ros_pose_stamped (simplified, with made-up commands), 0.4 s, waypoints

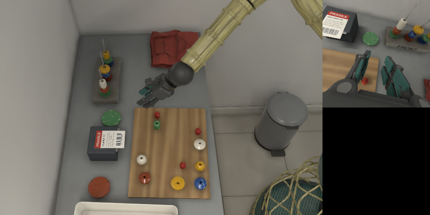R 897 -148 122, 61 3 -79, 5 -100 1, 40. Base. Camera 688 596 1234, 10 -54 -84, -98 -18 -1
pose: {position: {x: 0.8973, y: -0.1477, z: 0.1218}, orientation: {x: -0.945, y: -0.026, z: -0.325, w: 0.006}}
gripper: {position: 0.0397}
base: {forward: 0.0000, left: 0.0000, turn_left: 0.000}

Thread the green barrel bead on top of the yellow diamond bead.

pose: {position: {x: 0.8288, y: -0.0859, z: 0.0896}, orientation: {x: -0.945, y: -0.051, z: -0.323, w: 0.016}}
base: {forward: 0.0002, left: 0.0000, turn_left: 0.000}
